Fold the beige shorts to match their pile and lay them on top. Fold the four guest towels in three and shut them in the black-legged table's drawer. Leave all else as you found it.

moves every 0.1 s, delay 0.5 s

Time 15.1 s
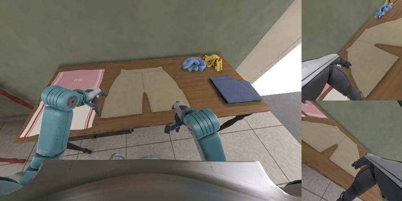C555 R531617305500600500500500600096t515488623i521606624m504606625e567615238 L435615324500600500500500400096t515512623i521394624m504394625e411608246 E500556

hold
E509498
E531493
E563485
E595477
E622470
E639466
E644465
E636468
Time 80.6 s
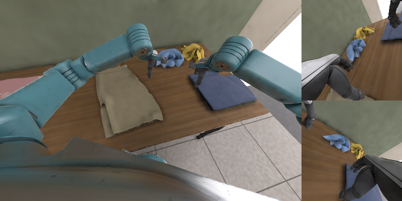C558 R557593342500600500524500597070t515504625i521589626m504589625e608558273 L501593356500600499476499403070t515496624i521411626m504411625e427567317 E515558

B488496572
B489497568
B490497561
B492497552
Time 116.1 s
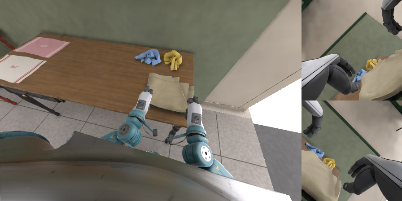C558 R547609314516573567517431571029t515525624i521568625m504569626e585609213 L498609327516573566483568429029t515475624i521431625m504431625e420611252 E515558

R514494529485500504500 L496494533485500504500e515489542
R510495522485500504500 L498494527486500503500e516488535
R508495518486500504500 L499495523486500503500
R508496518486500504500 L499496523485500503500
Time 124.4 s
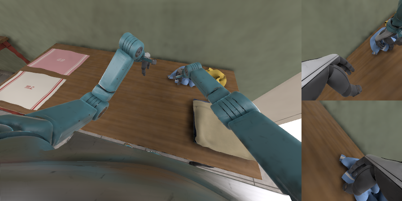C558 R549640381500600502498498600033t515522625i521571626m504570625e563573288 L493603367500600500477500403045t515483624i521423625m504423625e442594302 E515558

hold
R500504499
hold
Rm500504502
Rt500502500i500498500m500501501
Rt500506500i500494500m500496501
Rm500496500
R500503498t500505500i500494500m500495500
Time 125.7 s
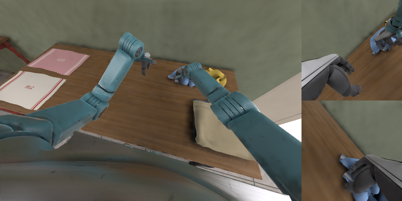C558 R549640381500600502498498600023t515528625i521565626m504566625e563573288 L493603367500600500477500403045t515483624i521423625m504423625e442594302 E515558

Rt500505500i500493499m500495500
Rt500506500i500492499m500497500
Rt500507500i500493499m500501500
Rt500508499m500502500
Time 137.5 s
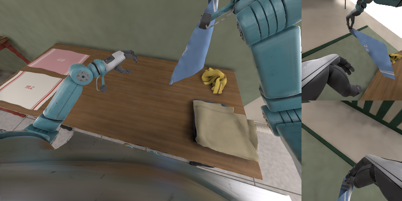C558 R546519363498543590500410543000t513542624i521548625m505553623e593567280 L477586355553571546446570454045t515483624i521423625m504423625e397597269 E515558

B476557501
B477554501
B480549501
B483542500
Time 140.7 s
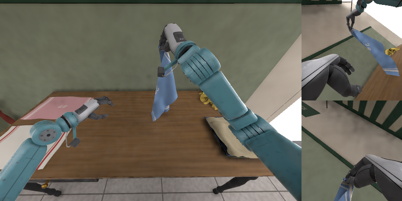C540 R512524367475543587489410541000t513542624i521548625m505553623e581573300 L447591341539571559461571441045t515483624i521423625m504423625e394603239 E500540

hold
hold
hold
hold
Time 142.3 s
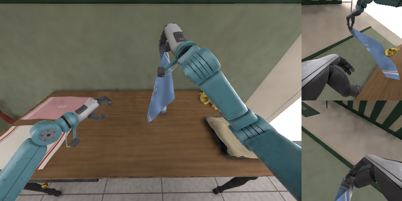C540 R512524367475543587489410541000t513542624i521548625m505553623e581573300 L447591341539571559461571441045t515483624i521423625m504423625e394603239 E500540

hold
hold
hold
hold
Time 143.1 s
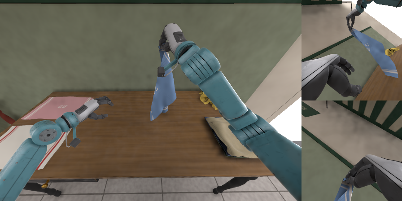C540 R512524367475543587489410541000t513542624i521548625m505553623e581573300 L447591341539571559461571441045t515483624i521423625m504423625e394603239 E500540

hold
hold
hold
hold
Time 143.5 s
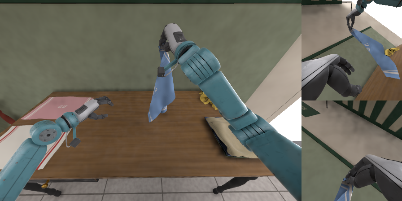C540 R512524367475543587489410541000t513542624i521548625m505553623e581573300 L447591341539571559461571441045t515483624i521423625m504423625e394603239 E500540

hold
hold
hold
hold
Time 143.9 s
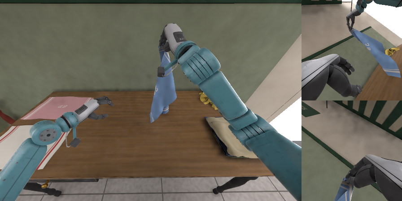C540 R512524367475543587489410541000t513542624i521548625m505553623e581573300 L447591341539571559461571441045t515483624i521423625m504423625e394603239 E500540

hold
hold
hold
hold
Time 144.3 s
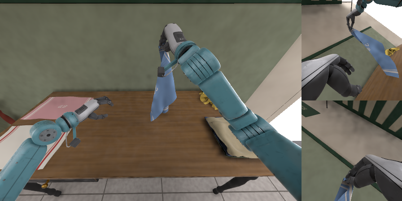C540 R512524367475543587489410541000t513542624i521548625m505553623e581573300 L447591341539571559461571441045t515483624i521423625m504423625e394603239 E500540

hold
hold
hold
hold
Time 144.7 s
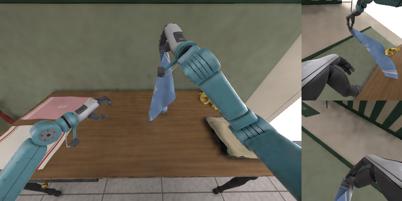C540 R512524367475543587489410541000t513542624i521548625m505553623e581573300 L447591341539571559461571441045t515483624i521423625m504423625e394603239 E500540

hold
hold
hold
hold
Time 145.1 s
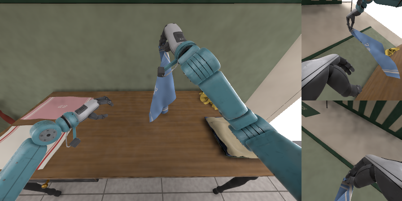C540 R512524367475543587489410541000t513542624i521548625m505553623e581573300 L447591341539571559461571441045t515483624i521423625m504423625e394603239 E500540

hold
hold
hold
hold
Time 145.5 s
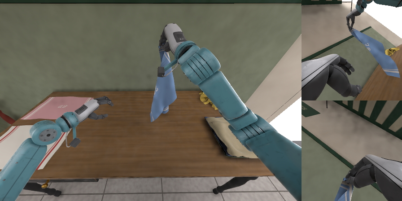C540 R512524367475543587489410541000t513542624i521548625m505553623e581573300 L447591341539571559461571441045t515483624i521423625m504423625e394603239 E500540

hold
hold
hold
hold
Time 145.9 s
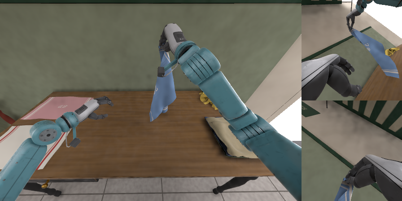C540 R512524367475543587489410541000t513542624i521548625m505553623e581573300 L447591341539571559461571441045t515483624i521423625m504423625e394603239 E500540

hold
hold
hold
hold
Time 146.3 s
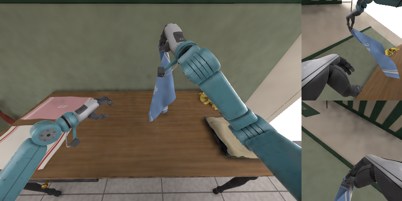C540 R512524367475543587489410541000t513542624i521548625m505553623e581573300 L447591341539571559461571441045t515483624i521423625m504423625e394603239 E500540

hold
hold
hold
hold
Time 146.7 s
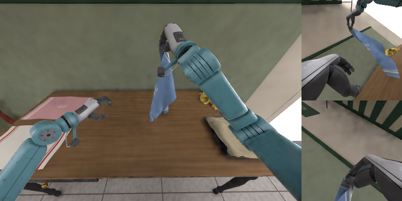C540 R512524367475543587489410541000t513542624i521548625m505553623e581573300 L447591341539571559461571441045t515483624i521423625m504423625e394603239 E500540

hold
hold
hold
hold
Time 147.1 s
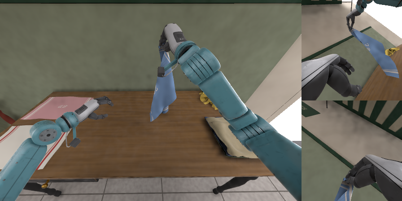C540 R512524367475543587489410541000t513542624i521548625m505553623e581573300 L447591341539571559461571441045t515483624i521423625m504423625e394603239 E500540

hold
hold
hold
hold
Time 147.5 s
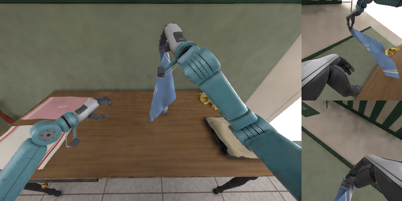C540 R512524367475543587489410541000t513542624i521548625m505553623e581573300 L447591341539571559461571441045t515483624i521423625m504423625e394603239 E500540

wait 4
R501500497500494500500 L500500499500501500500
R502500494500489500500 L500500499500502500500
R503500493500487499500 L500500498500502500500
R502500493500486499500 L500500498500502500500
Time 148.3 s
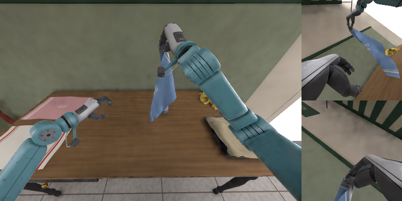C540 R512524367475543587489410541000t513542624i521548625m505553623e581573300 L447591341539571559461571441045t515483624i521423625m504423625e394603239 E500540

R501500494500486500500 L500500498500503500500
R501500494500486500500 L500500499500503500500
R502500494500486499500 L500500499500502500500
R502499493500486499500i497476487 L500500498500502500500
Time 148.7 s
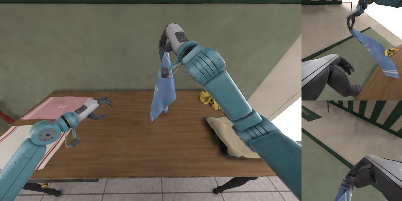C540 R512524366466543584484410540000t513542624i521548625m505553623e587572298 L447591341540571558460571442045t515483624i521423625m504423625e393602238 E500540

R502499493500486500500 L500500498500503500500
R501500493499486500500 L499500498500503500500
R501500494499486499500i497476486 L499500499500502500500
R501500493500486499500t508537479 L500500498500502500500
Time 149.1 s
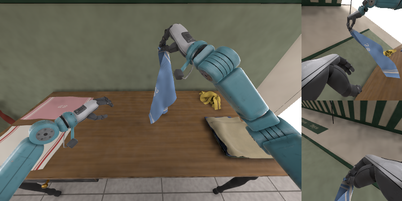C540 R512524363451543576476410536000t513542624i521548625m505553623e596569295 L447591340542571557457571443045t515483624i521423625m504423625e391600238 E500540

R501500493500485499500 L500500498500503500500
R501500494499486500500 L500500498
R503499498499490500500m500491496e506485497 L500500499500502500500
R503499498499492500500e492521504 L500500499500502500500
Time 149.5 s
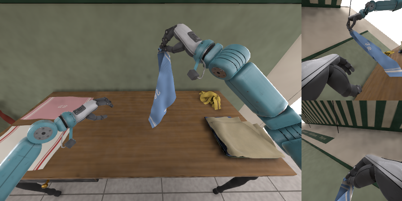C540 R512524359437544564468410531000t512542624i521547625m505553623e605562292 L447591339544571555455571445045t515483624i521423625m504423625e389599238 E500540

R500501495499490499500
R500501494500489499500 L499500499500502500500
R500500493500487500500 L499500498500502500500
R500500493500486500500 L500500498500502500500
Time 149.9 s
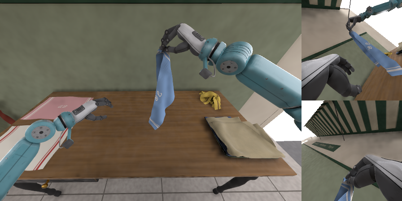C540 R512524356427545551462411524000t512542624i521547624m505553623e612550289 L447591339546571554454571447045t515483624i521423625m504423625e389598238 E500540

R500499494500486500500 L500500498500503500500
R500500494500486499500i497477487 L500500498500503500500
R500500494500486499500 L500500498500502500500
R500500494500486499500 L500500498500502500500
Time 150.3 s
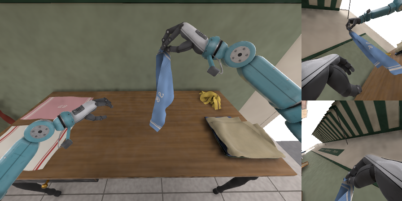C540 R512524354421546540458411519000t512542624i521546624m504553623e606560291 L447591338548571552452571448045t515483624i521423625m504423625e388597238 E500540

R500499494500486500500 L499500499500503500500
R500499495500486500500 L499500499500503500500
R500500495500486499500 L500500498500502500500
R500500494500486499500m500490495 L500500498500502500500
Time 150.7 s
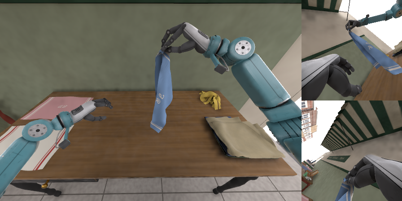C540 R512524351415547523454412510000t511542624i521546624m504553623e599564295 L447591337549571551450571450045t515483624i521423625m504423625e388597239 E500540

R500500494499487499500 L500500498500502500500
R499500495499487499500 L500500499500503500500
R499500495500486499500 L500500498
R499500494500486499500 L500500498500503500500
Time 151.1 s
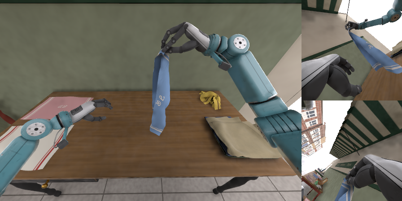C540 R512523348412547505453412500000t511542624i521546624m504553623e593563298 L447591336551571549448571452045t515483624i521423625m504423625e387597239 E500540

R499500494500486499500
R499500494499486499500 L500500499500502500500
R499500494500487499500 L500500498500503500500
R499500494500487499500t509537480 L499500498500503500500
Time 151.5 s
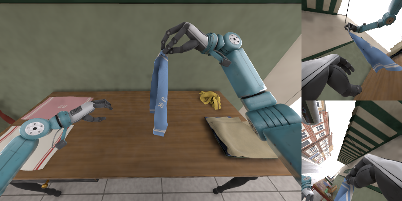C540 R512523345413548488453412491000t511542624i521545624m502553623e586560302 L447591336553571547447571453045t515483624i521423625m504423625e387597239 E500540

R499499494500486499500 L500500498500502500500
R499499494500486499500 L500500498499502500500
R499500494500486499500 L500500498499503499500
R498500495499486499500 L499500499500503500500
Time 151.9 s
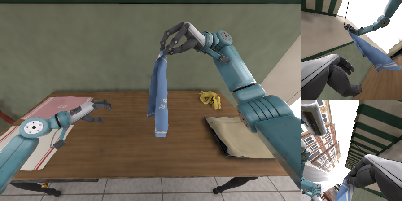C540 R512524341418549470455413482000t511543624i521545624m502553623e579555305 L447591335554571545445571455045t515483624i521423625m504423625e388597240 E500540

R498500494499487499500 L500500499500502500500
R499500495500491499500 L500500499500501500500
L500500499
R500500500500499500500
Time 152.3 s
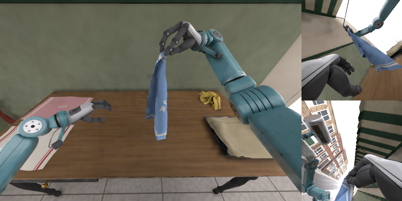C540 R512523338426550455458413473000t510543624i521545624m502553624e570548308 L447591334556571543444570457045t515483624i521423625m504423625e388597240 E500540

hold
hold
hold
hold
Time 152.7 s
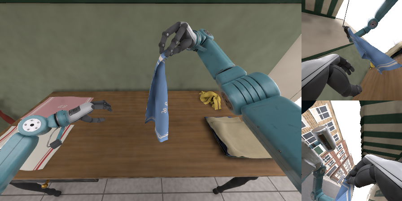C540 R512523336434550444462413467000t510543624i521545624m502553624e562541308 L447591333557571541443571458045t515483624i521423625m504423625e388597241 E500540

hold
hold
hold
hold
